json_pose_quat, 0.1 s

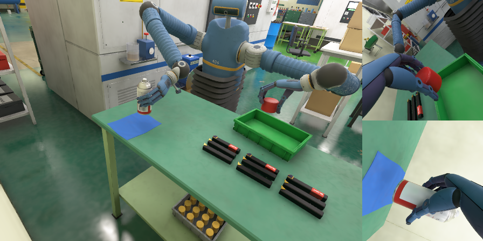R 899 102 938, 65 -58 -48, 68 73 4, 67, tips 14 0 145, 23 84 143, 6 81 143, -11 80 139. L 577 569 993, 0 -24 -97, 1 97 -24, 66, tips 15 -6 146, 23 -87 142, 6 -88 143, -11 -80 137. Camera 1444 740 1365, -68 -51 -53, -64 76 10
{"right": {"position": [0.899, 0.102, 0.938], "rotation": [0.479, 0.323, 0.798, -0.170], "gripper": 0.067, "thumb": [0.014, 0.000, 0.145], "index": [0.023, 0.084, 0.143], "middle": [0.006, 0.081, 0.143], "ring": [-0.011, 0.080, 0.139]}, "left": {"position": [0.577, 0.569, 0.993], "rotation": [0.002, 0.004, 0.993, -0.121], "gripper": 0.066, "thumb": [0.015, -0.006, 0.146], "index": [0.023, -0.087, 0.142], "middle": [0.006, -0.088, 0.143], "ring": [-0.011, -0.080, 0.137]}}

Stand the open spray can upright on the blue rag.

{"right": {"position": [0.912, 0.098, 0.930], "rotation": [0.479, 0.327, 0.796, -0.172], "gripper": 0.052, "thumb": [0.014, 0.026, 0.147], "index": [0.021, 0.061, 0.139], "middle": [0.006, 0.069, 0.140], "ring": [-0.011, 0.077, 0.138]}, "left": {"position": [0.561, 0.601, 0.956], "rotation": [0.007, -0.013, 0.993, -0.116], "gripper": 0.051, "thumb": [0.016, -0.035, 0.146], "index": [0.021, -0.064, 0.138], "middle": [0.006, -0.074, 0.139], "ring": [-0.011, -0.078, 0.137]}}
